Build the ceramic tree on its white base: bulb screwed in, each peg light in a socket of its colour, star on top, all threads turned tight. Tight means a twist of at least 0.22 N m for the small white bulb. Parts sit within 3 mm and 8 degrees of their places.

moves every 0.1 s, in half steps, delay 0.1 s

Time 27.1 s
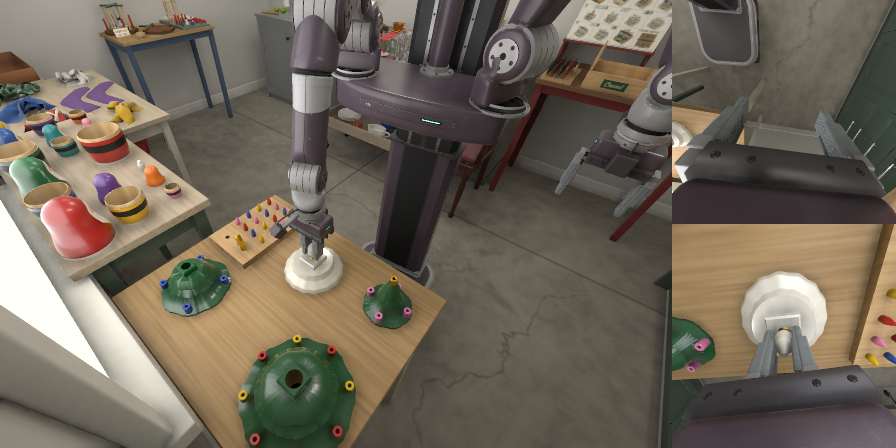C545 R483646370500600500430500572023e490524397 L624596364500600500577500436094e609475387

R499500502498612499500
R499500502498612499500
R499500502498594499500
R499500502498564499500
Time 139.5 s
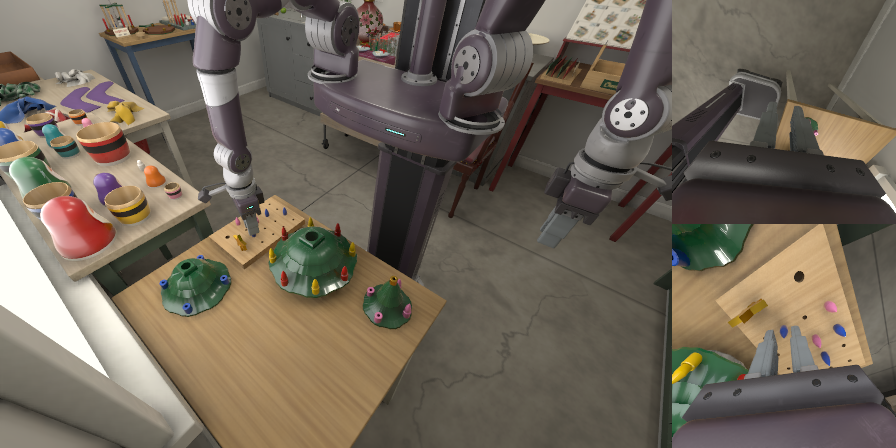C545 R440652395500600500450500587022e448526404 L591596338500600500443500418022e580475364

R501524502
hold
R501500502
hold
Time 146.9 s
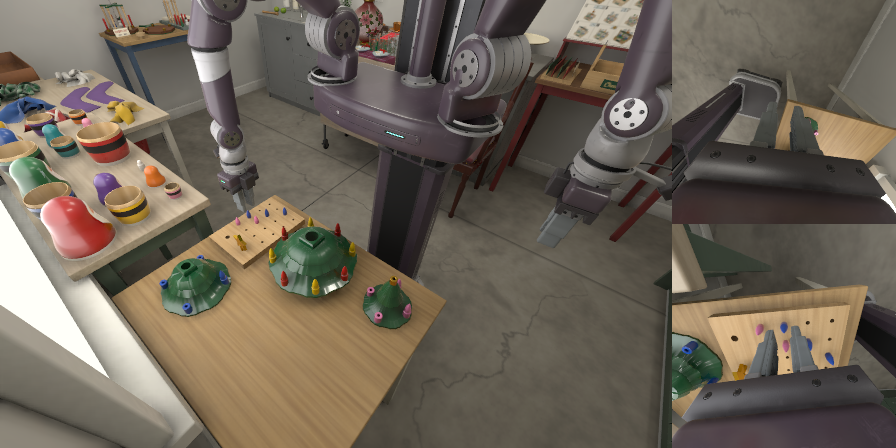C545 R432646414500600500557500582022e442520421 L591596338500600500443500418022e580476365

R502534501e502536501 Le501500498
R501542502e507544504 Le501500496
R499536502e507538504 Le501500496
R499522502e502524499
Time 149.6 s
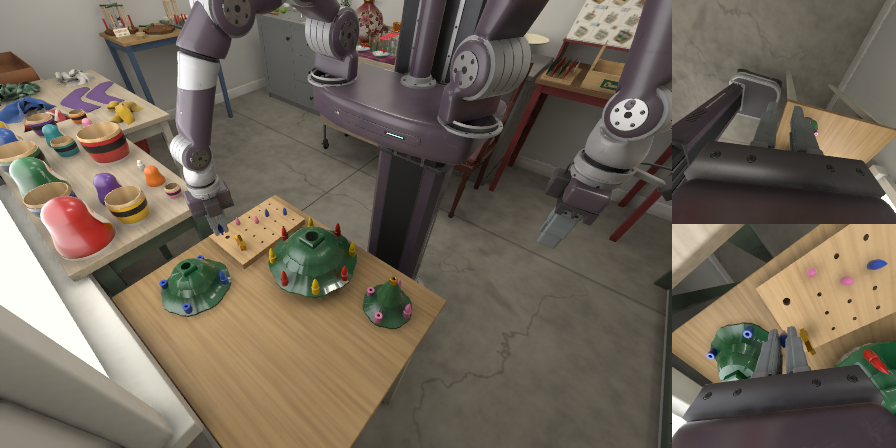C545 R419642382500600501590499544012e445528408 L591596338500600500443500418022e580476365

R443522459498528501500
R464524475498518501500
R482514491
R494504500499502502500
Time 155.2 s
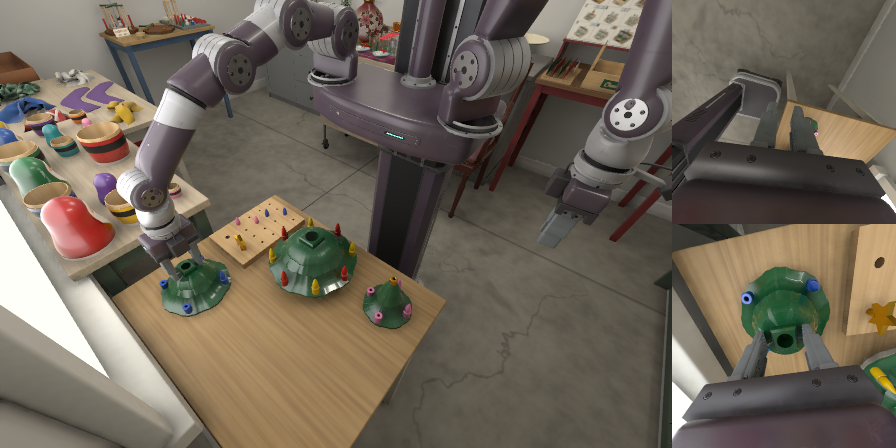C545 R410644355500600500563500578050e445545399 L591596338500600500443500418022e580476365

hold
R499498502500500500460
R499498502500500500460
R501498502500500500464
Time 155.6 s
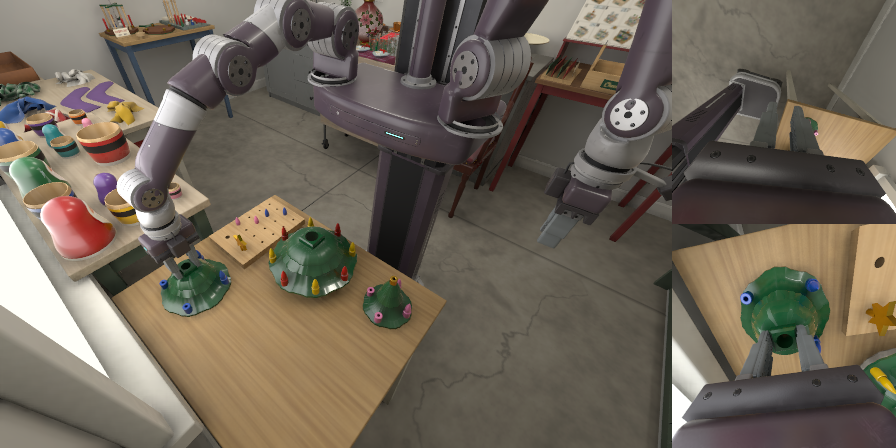C545 R410644355500600500563500578032e445545398 L591596338500600500443500418022e580476365

hold
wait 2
R499478502
R501456502
R503430503
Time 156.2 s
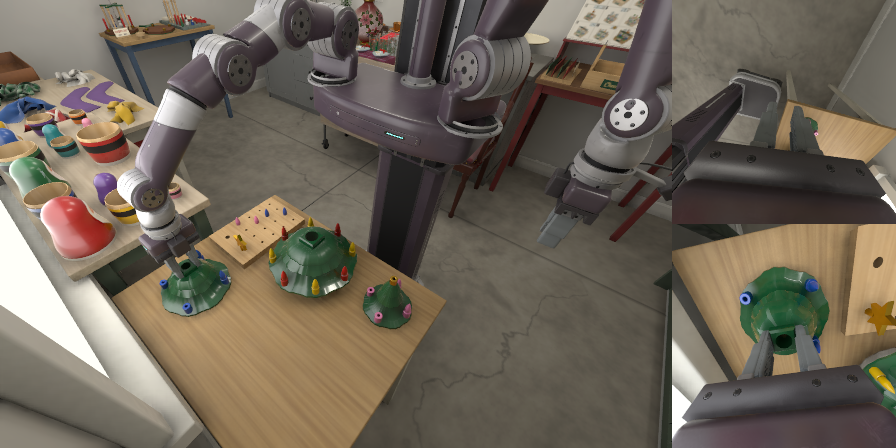C545 R410642355500600500563500578033e446541399 L591596338500600500443500418022e580476365

R511410505
R529402508
R549408510
R571428514
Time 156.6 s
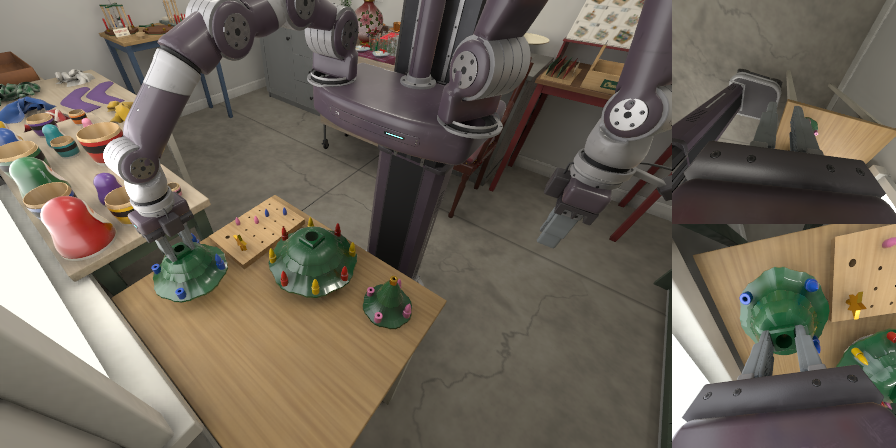C545 R415624356500600500563500578033e450522401 L591596338500600500443500418022e580476365

R586446519
R596460522
R598468522
R600472523
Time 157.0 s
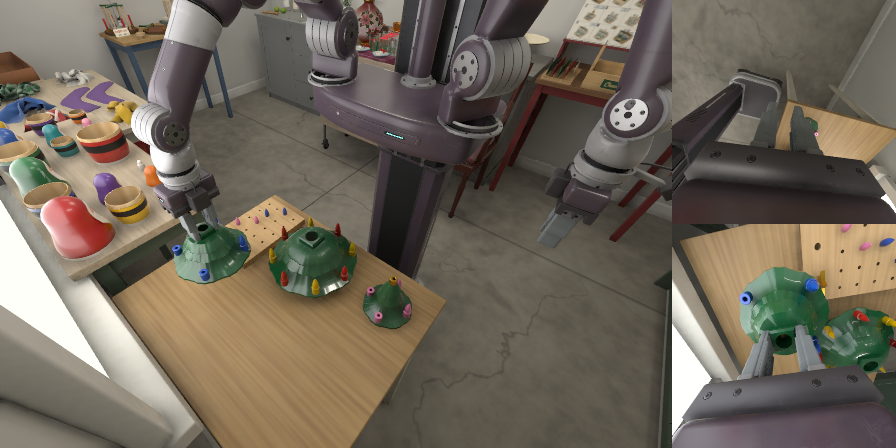C545 R433614360500600500563500578033e462507403 L591596338500600500443500418022e580476365

R600474523
R600474523
R600476523501498498500
R602476521
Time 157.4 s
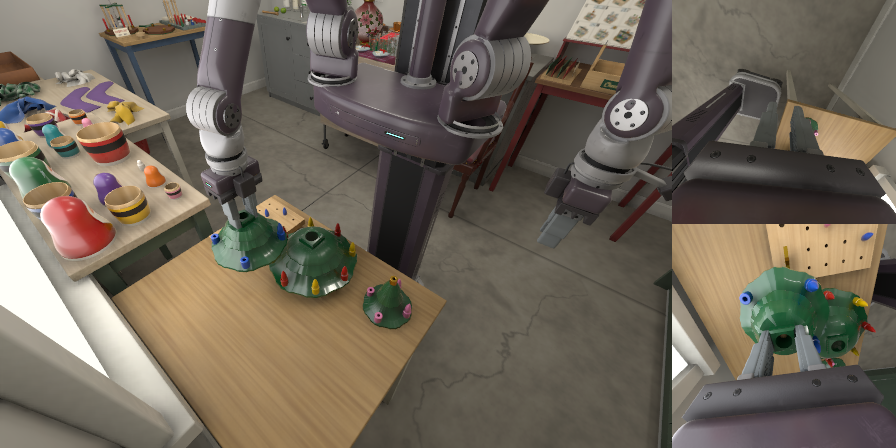C545 R454609364500600500563500578033e474498407 L591596338500600500443500418022e580476365

R602478521
R600484523
R591490522
R568504516
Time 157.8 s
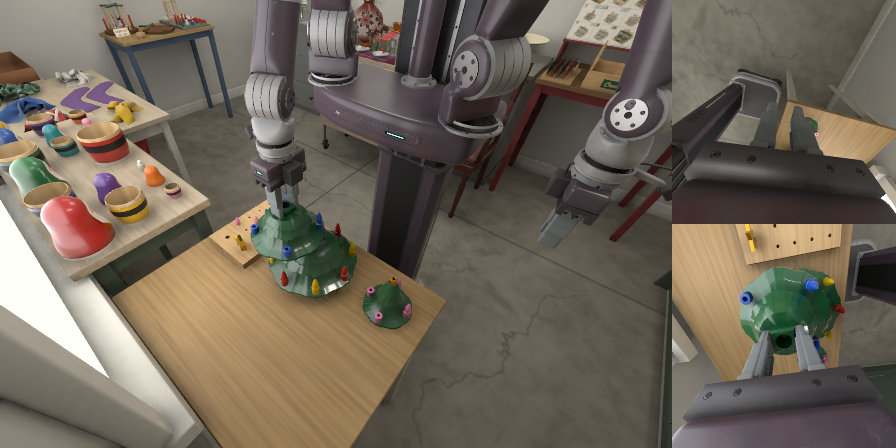C545 R475606368500600500562500578033e485492410 L591596338500600500443500418022e580476365

R541514510
R517512507
R505502504
hold
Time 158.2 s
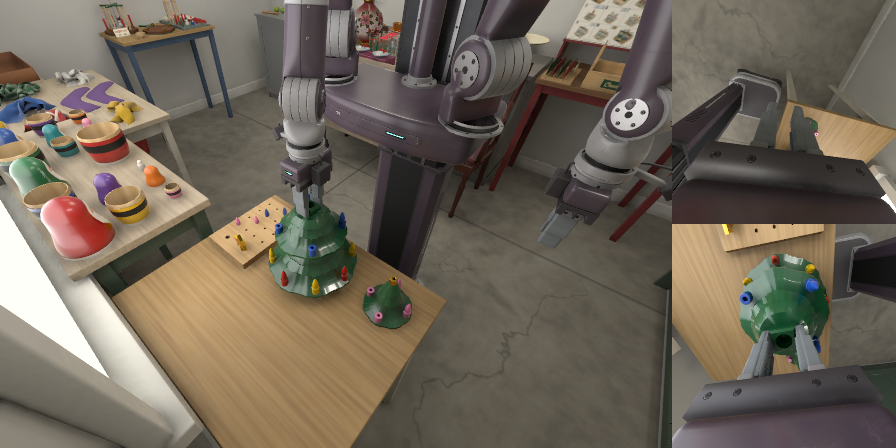C545 R483608370500600500562500578033e488493409 L591596338500600500443500418022e580476365

hold
hold
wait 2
R499498502
R499504502
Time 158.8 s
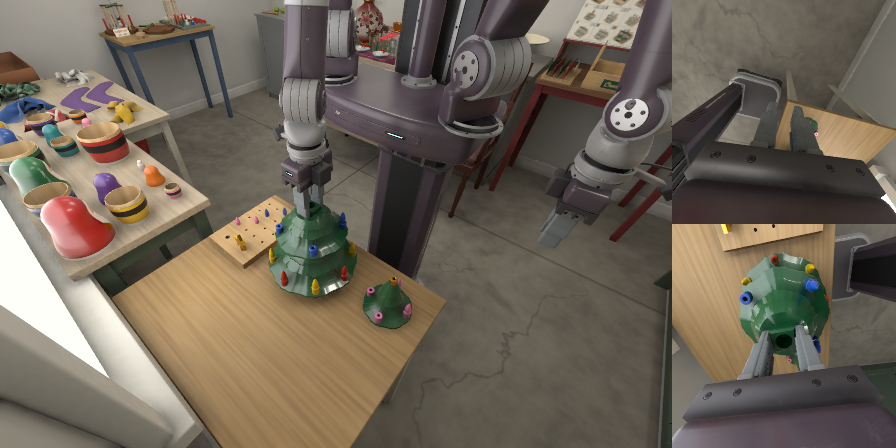C545 R483608369500600500562500578033e488494409 L591596338500600500443500418022e580476365

R499506502500502500500
R499508502
R499508504
R499508504
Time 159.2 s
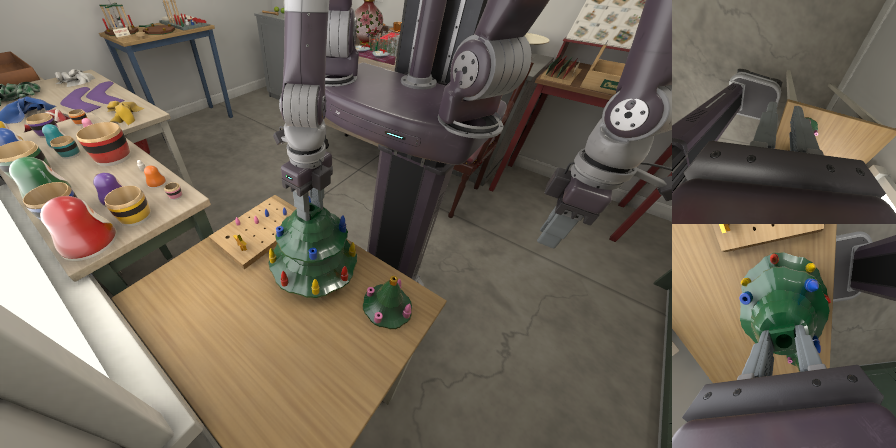C545 R483611369500600500563500578033e488495408 L591596338500600500443500418022e580476365

R499508504
R499508502
R499506502
R499504502
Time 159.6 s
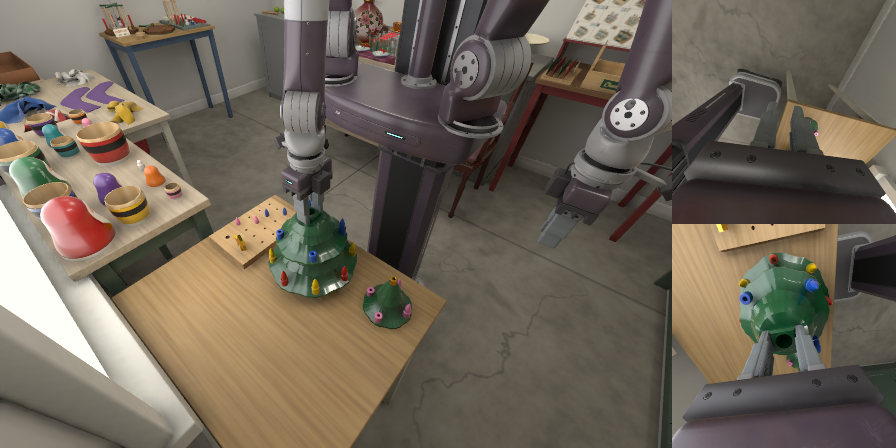C545 R483613369500600501563499578033e488497406 L591596338500600500443500418022e580476365

R499502502
R501502502
hold
R499498504
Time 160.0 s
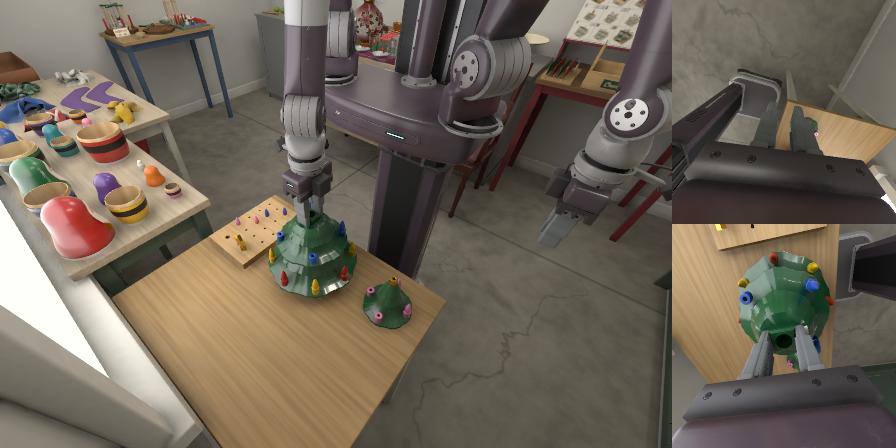C545 R483615369500600501563499578033e488498406 L591596338500600500443500418022e580476365

hold
R499500502498500499517
hold
R501498504500500500500
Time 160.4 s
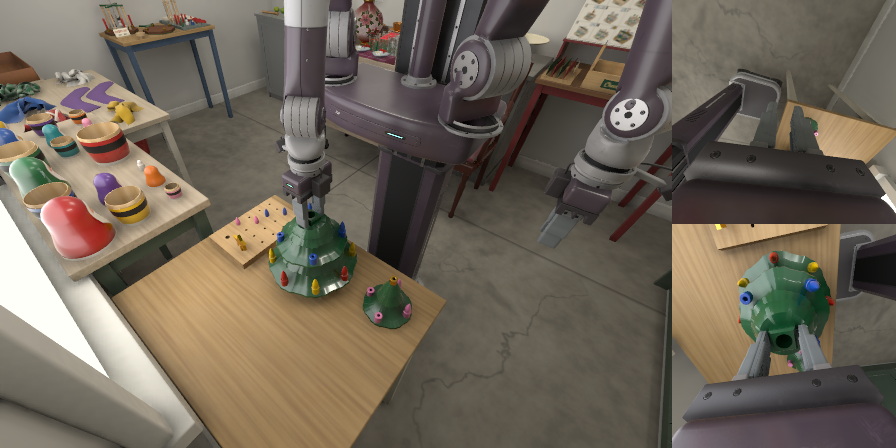C545 R483615369500600500563500578050e488498406 L591596338500600500443500418022e580476365

hold
R499498502
hold
hold
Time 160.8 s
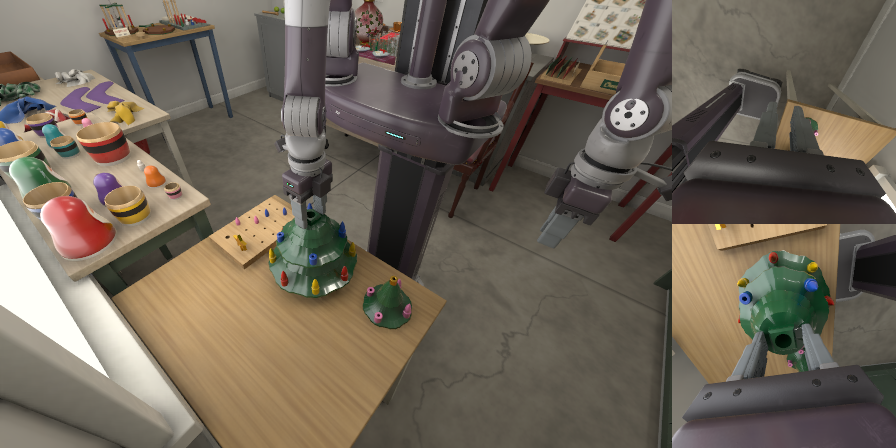C545 R483615369500600500563500578050e488498406 L591596338500600500443500418022e580476365

hold
R499478504
R498460508
R485460529500504500500
R474474555500508500472
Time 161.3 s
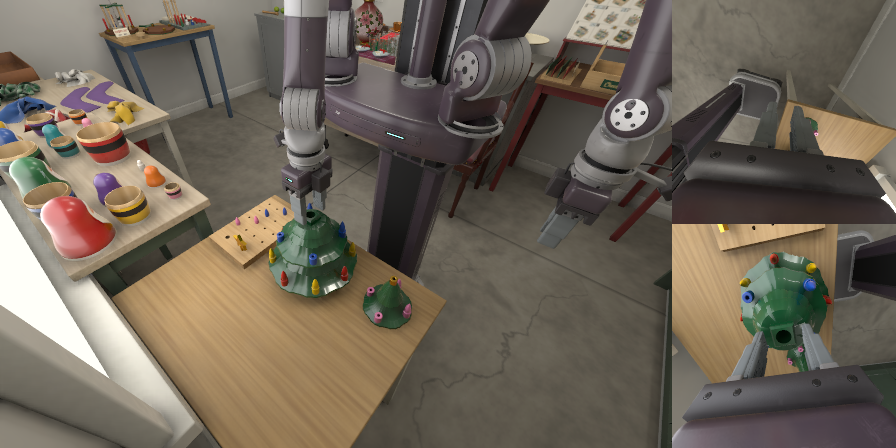C545 R483611370500600500563500578050e488495408 L591596338500600500443500418022e580476365

R465510571500512500500e481492536 Le501500498
R461544576500512500500
R461562576500512500500
R464564575502512501500
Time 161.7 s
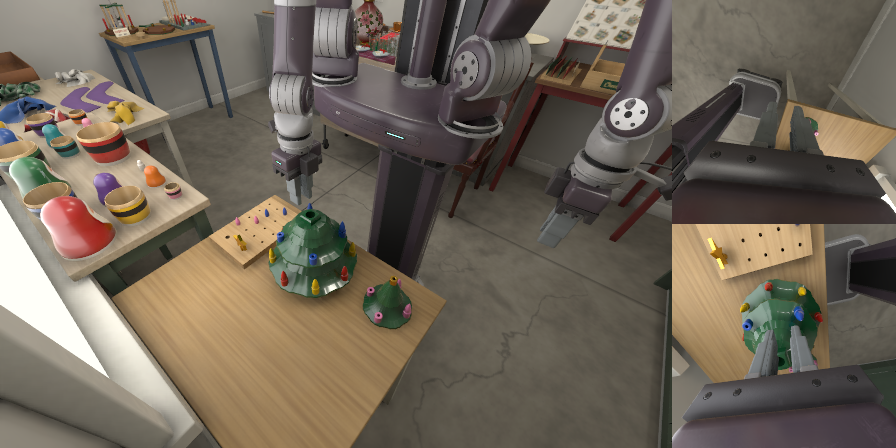C545 R475614385501600499569500572022e482494415 L591596338500600500443500418022e580476365

R464566575502512501500
R461566576499512502500
R461566578499512502500e455550512 Le501500498
R463564577499514502500e457556525 Le501500496
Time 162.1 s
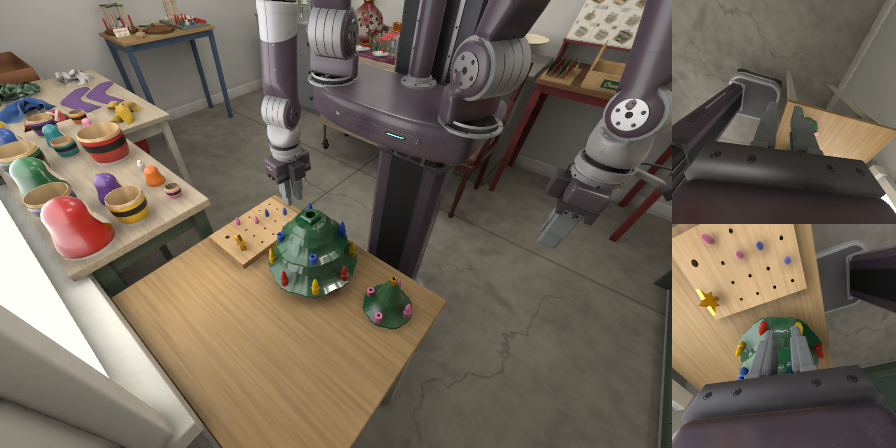C545 R468626399501600500575500566022e475501414 L591596338500600500443500417022e580476365

R464566573500512500500
R466566567500510500500
R475554549500508500500
R485540529
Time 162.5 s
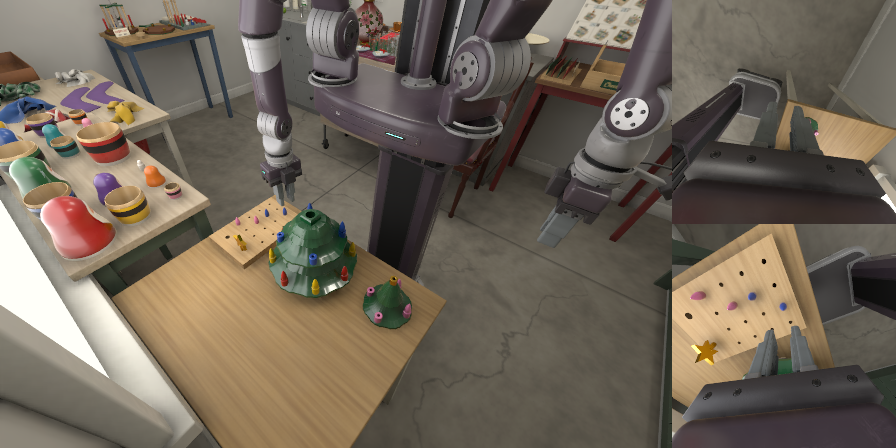C545 R460642415501600500581499559022e462516419 L591596338500600500443500417022e580475364

R494520513499502502500
R498506506
hold
hold
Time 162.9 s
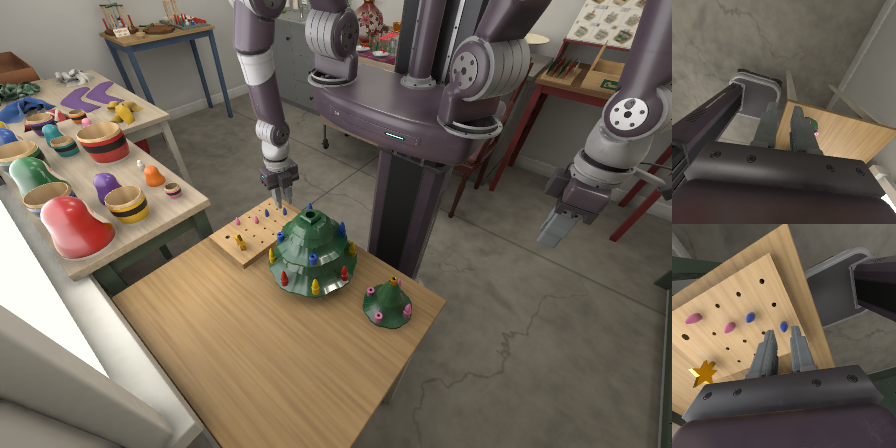C545 R459646418500600500582500557022e460519419 L591596338500600500443500418022e580475364

hold
hold
hold
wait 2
R500516500
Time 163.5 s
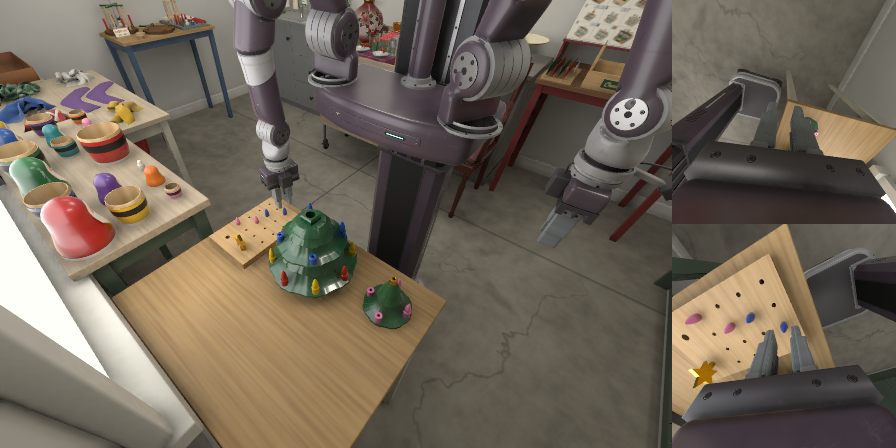C545 R459646418500600500582500557022e460519419 L591596338500600500443500418022e580475364

R500534500
R499542502
R499538502
R499522502
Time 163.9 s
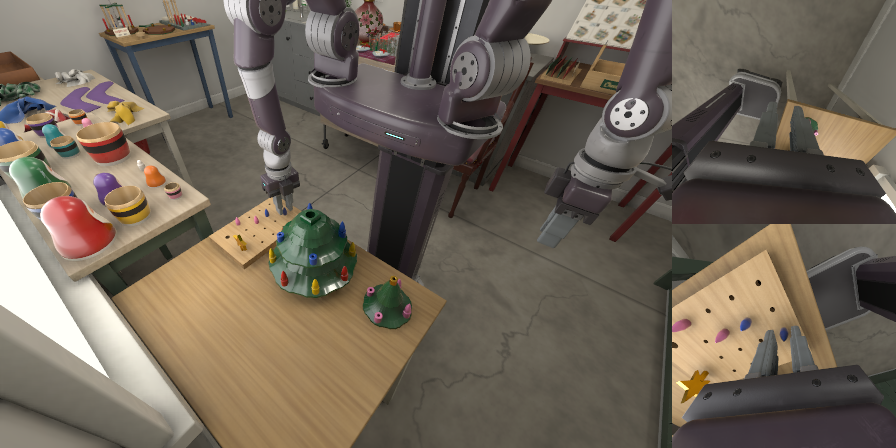C545 R459654418500600500582500557022e458527417 L591596338500600500443500418022e580475364

R500508500
hold
hold
R501498502500500500487
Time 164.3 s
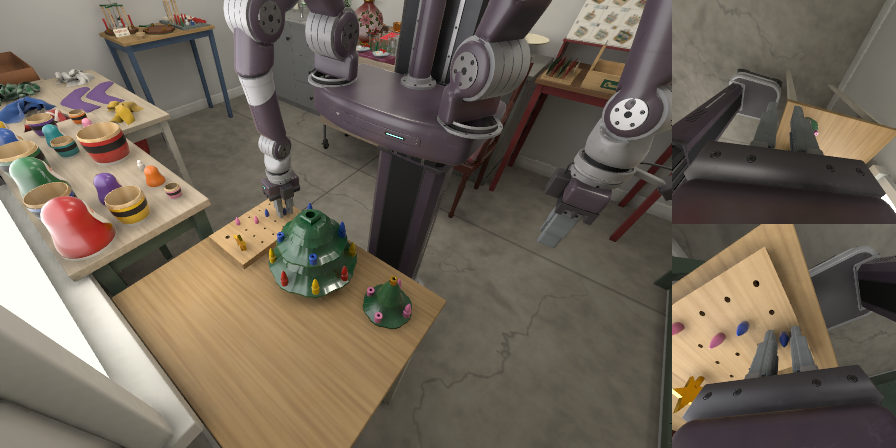C545 R459656418500600500582500557022e458528417 L591596338500600500443500418022e580475364

hold
hold
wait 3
R499478502
R501452498
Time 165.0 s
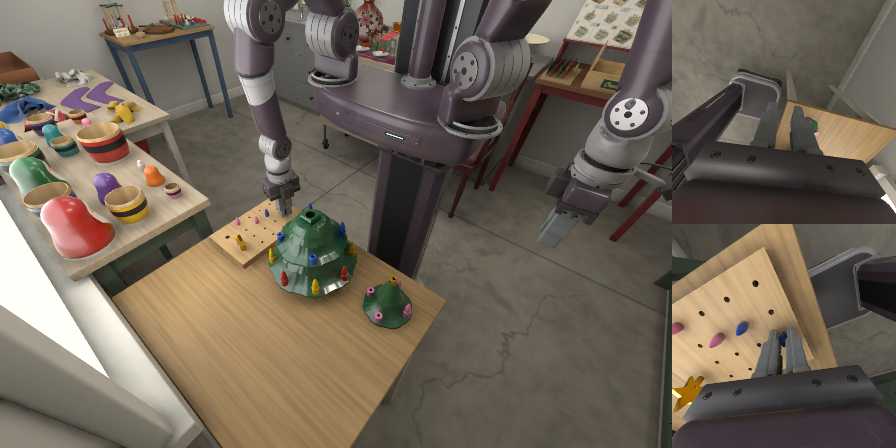C545 R459655418500600500582500557012e459527417 L591596338500600500443500418022e580475364

R508430481500504500500
R517414463500506500500e533418487 Le499500502
R524410447500508500500e535414473 Le499500504
R525416436501510498500e533420464 Le499500504
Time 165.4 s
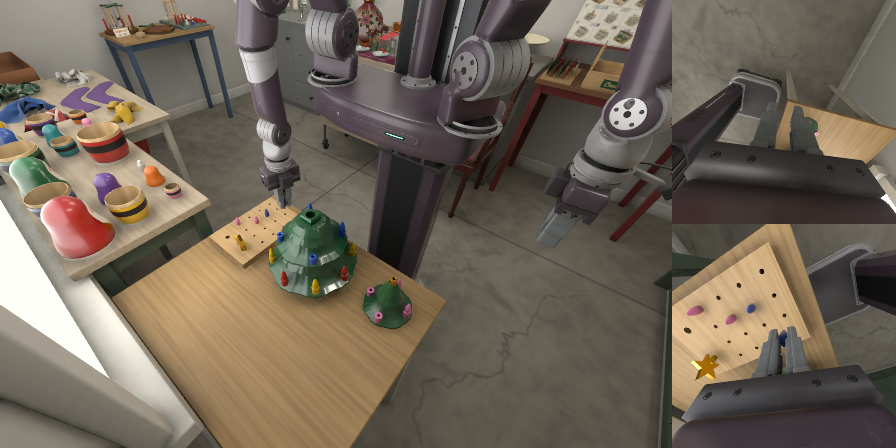C545 R461639412499600500584501555012e465510415 L591596338500600500443500418022e580476364

R524428438501508498500
R521438442501508498500
R519446449500508500500
R516458461500506500500
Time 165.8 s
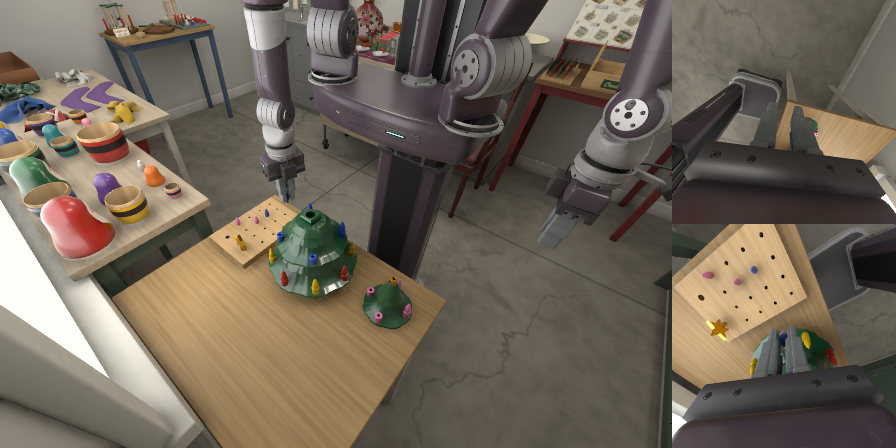C545 R466624399500600500587500549012e473498412 L591596338500600500443500418022e580476365

R513470470
R511476478501504498500
R509478478498504499500
R511478476498504499500
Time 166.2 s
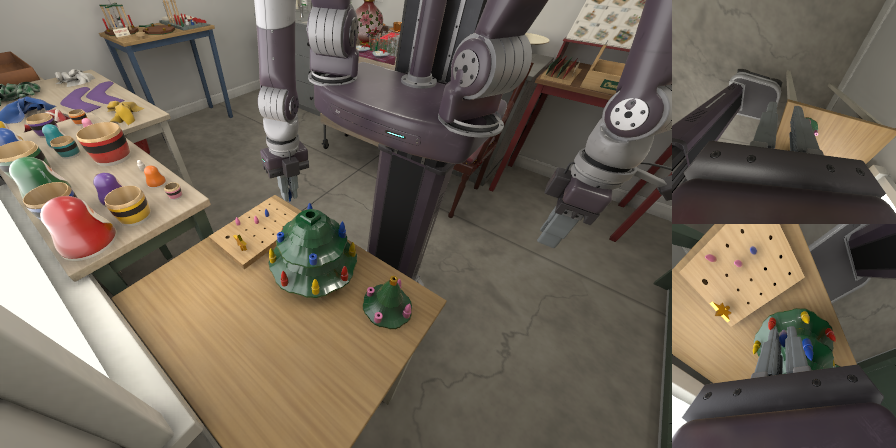C545 R469619393500600500588500547012e476494412 L591596338500600500443500418022e580476365

R513472468501504498500
R522458446501508498500
R531450422500512500500
R537452409500512500500
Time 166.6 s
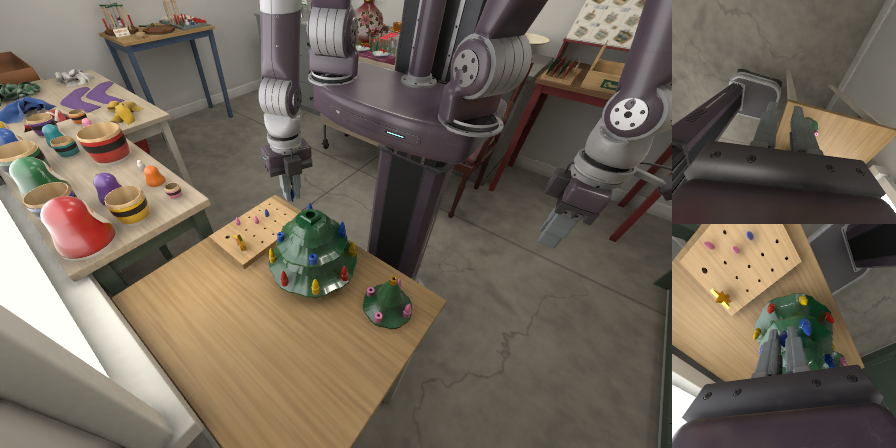C545 R473611382500600500591500542012e482490412 L591596338500600500443500418022e580476365

R538462405498514499500
R537478402499514498500
R536500406499514498500
R529536423498512499500
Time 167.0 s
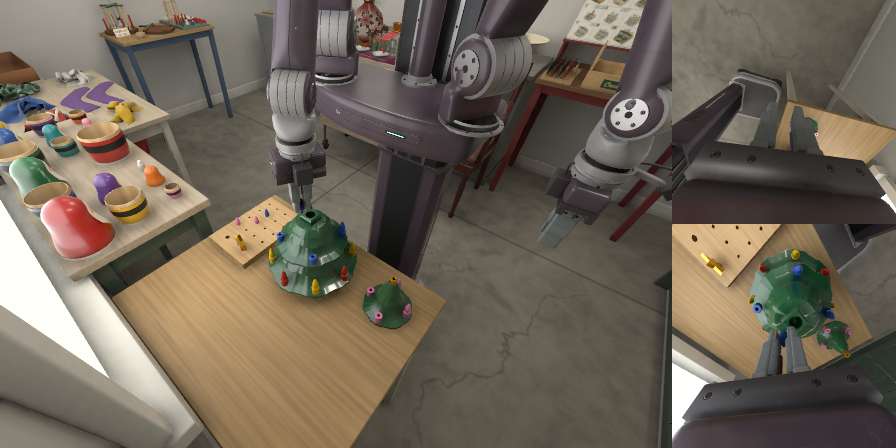C545 R481604361500600500595500532012e487494403 L591596338500600500443500418022e580476365

R520564445498508499500
R510566472
R504548493498502499500
R499524502
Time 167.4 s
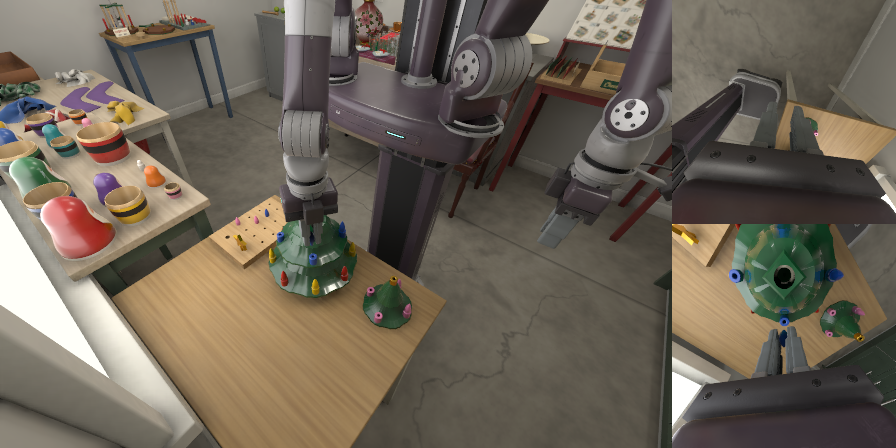C545 R485616351500600501596500528012e489505395 L591596338500600500443500418022e580476365

hold
hold
R501500504
hold
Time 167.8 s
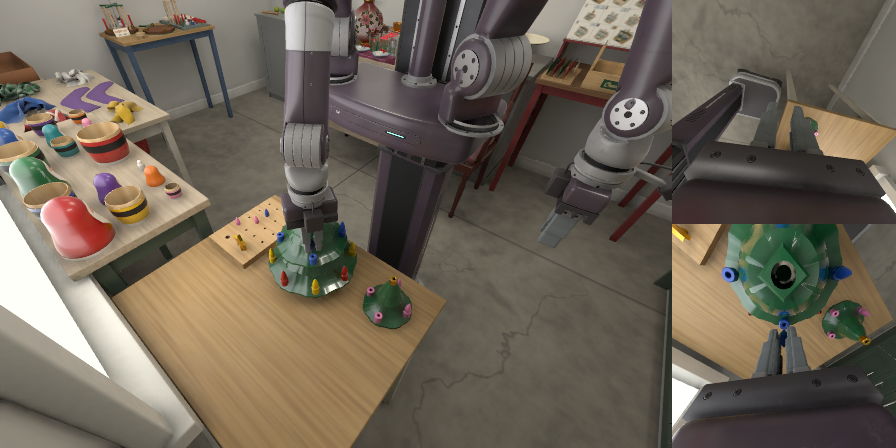C545 R485618351500600500596500527012e489506394 L591596338500600500443500418022e580476365

hold
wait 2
R499500502
R499504502
R499508504
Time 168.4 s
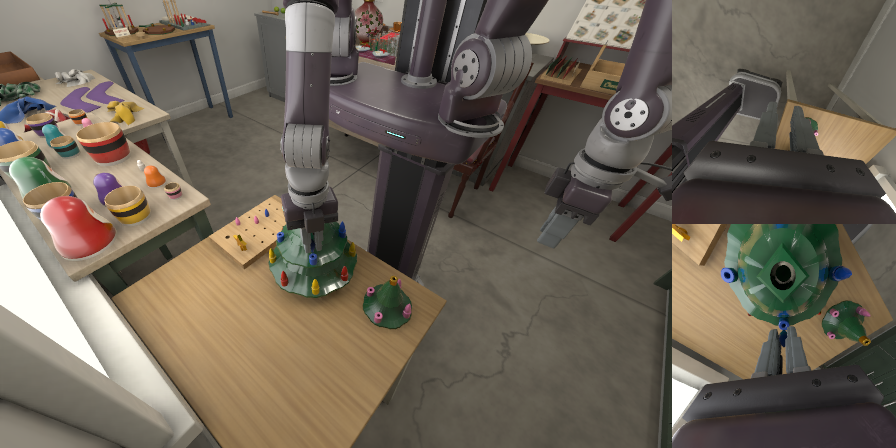C545 R485618351500600500596500527012e489506394 L591596338500600500443500418022e580476365

R499510504
R499510502
R499508502
R501508502
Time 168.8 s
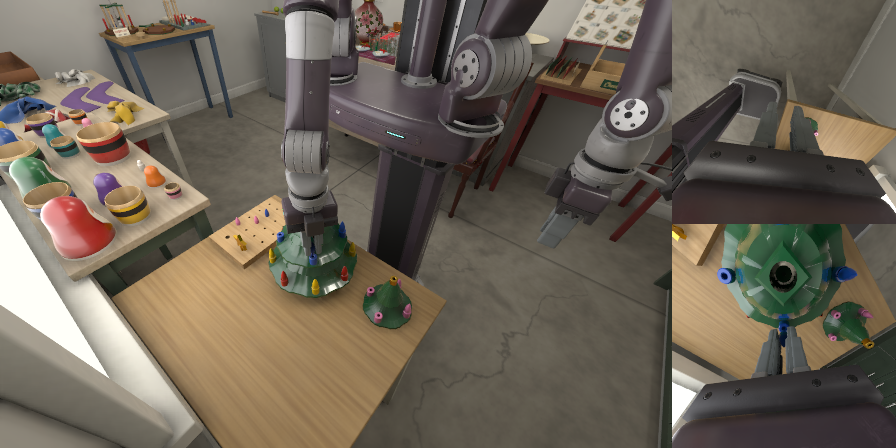C545 R485621351500600500596500527012e489508393 L591596338500600500443500418022e580476365

R501510504
R499510504
R499510502
R499510502
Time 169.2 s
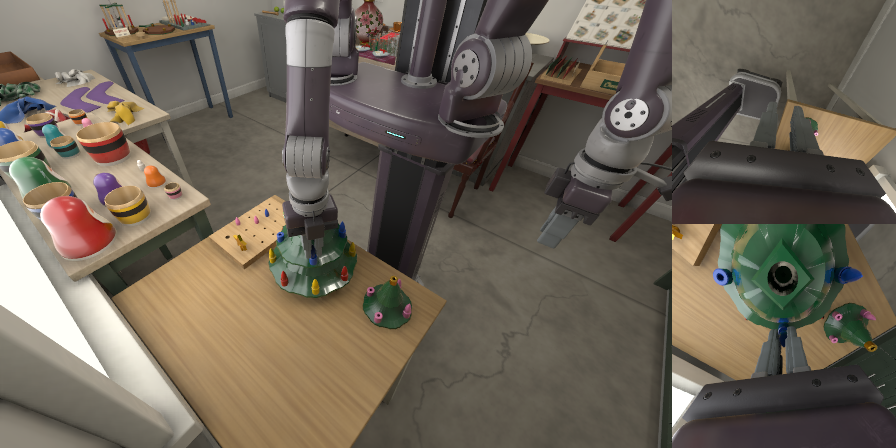C545 R485623351500600500596500527012e489509393 L591596338500600500443500418022e580476365

R499508502500500500510
R499504502
hold
hold
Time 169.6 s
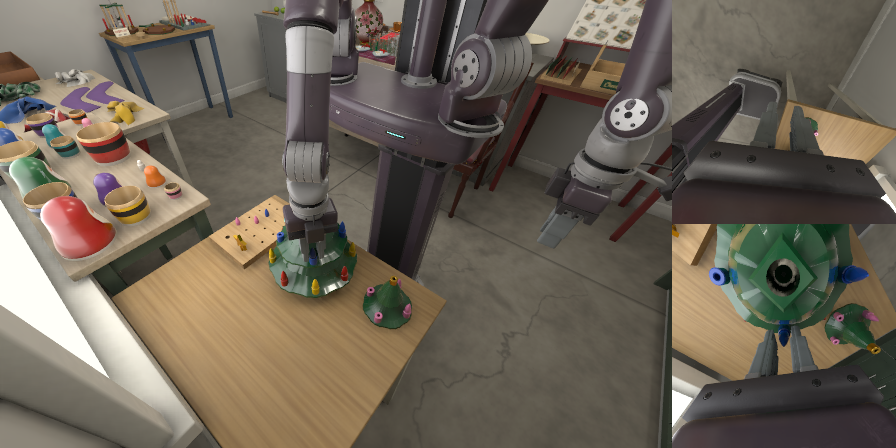C545 R485625351500600500596500527022e488511392 L591596338500600500443500418022e580476365

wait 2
R499478504
R498456506
R493434517500496500500
R483422530500492500500
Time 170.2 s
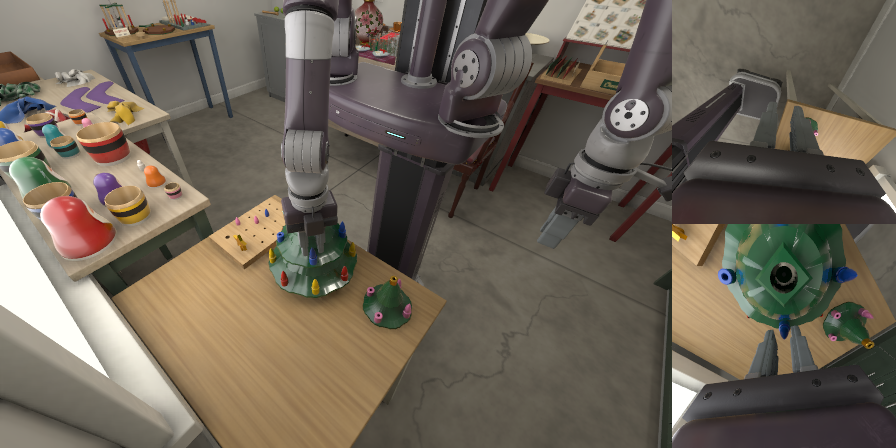C545 R484617352500600500596500528022e488504396 L591596338500600500443500418022e580476365

R467438555500486500500
R452468580500480500500
R444496592500476500500
R443512594502476501500
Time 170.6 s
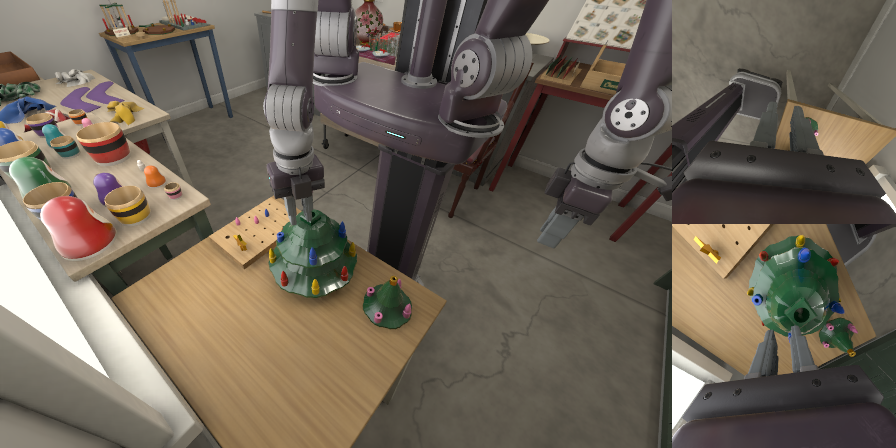C545 R477608364500600499592500539022e485495404 L591596338500600500443500418022e580476365

R445526590502476501500
R447536589502478501500
R448544587501478502500
R450550585501478502500
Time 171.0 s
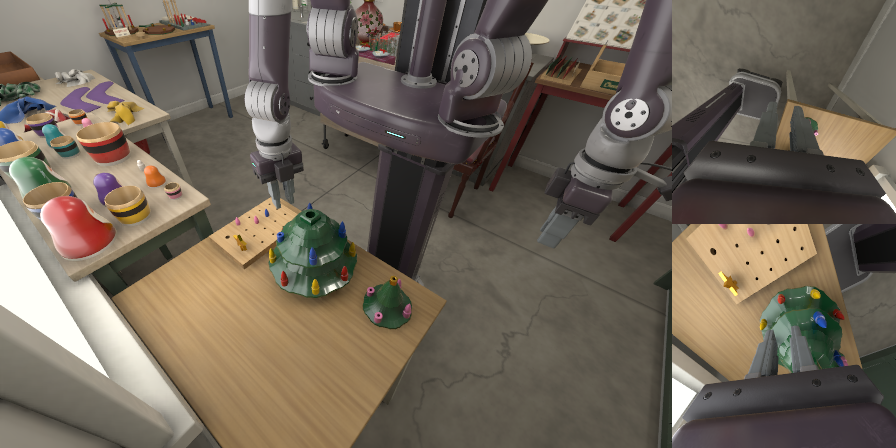C545 R466615383501600499584500554022e477493410 L591596338500600500443500417022e580476365

R451558582502480501500
R452566578502480501500
R455568576499480502500
R455568575499482502500
